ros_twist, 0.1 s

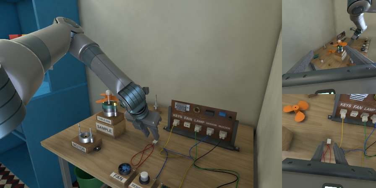R 498 -476 61, 48 -22 -85, -42 -91 0, 36. L 619 53 310, 25 -95 -20, -97 -25 -3, 128. Base. Camera -120 -515 463, 94 13 -33, 13 -99 -1

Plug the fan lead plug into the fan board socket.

right_twist: {linear: {x: 0.047, y: -0.025, z: -0.107}, angular: {x: 0.00, y: 0.00, z: 0.00}}
right_gripper: {position: 0.036}
left_twist: {linear: {x: 0.000, y: 0.000, z: 0.000}, angular: {x: 0.00, y: 0.00, z: 0.00}}
left_gripper: {position: 0.128}
cmd_vel: {linear: {x: 0.000, y: 0.000}, angular: {z: 0.00}}
